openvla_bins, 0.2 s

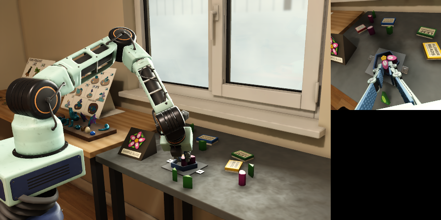R 62 166 1209, 17 49 86, 98 -2 -18, 16. Base. Camera 1343, -4 -96 -27

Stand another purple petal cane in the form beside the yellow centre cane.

128 130 129 128 128 128 0 128 128 128
